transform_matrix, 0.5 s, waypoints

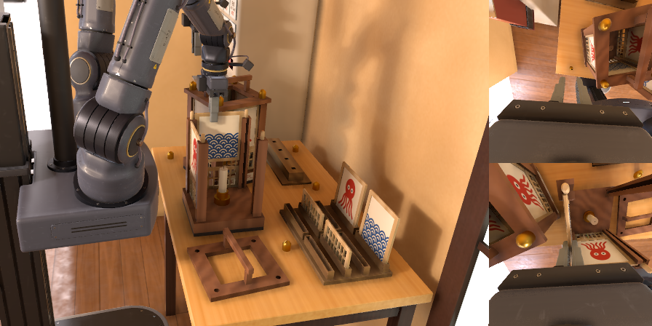R 352 70 264, 0 0 -100, -7 -100 0, 5. L 382 384 363, 1 0 -100, 0 -100 0, 20. Base. Camera -10 -1144 756, 32 84 -44, 94 -32 6
right matrix: 0.998 -0.067 0.004 0.352 -0.067 -0.998 -0.004 0.070 0.004 0.004 -1.000 0.264; gripper: 0.005
left matrix: 1.000 0.000 0.006 0.382 0.000 -1.000 0.001 0.384 0.006 -0.001 -1.000 0.363; gripper: 0.020
base: 0.000 0.000 0.000

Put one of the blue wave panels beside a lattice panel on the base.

right matrix: 0.998 -0.067 0.005 0.352 -0.067 -0.998 -0.003 0.070 0.005 0.002 -1.000 0.243; gripper: 0.000
left matrix: 1.000 0.000 0.006 0.382 0.000 -1.000 0.001 0.384 0.006 -0.001 -1.000 0.364
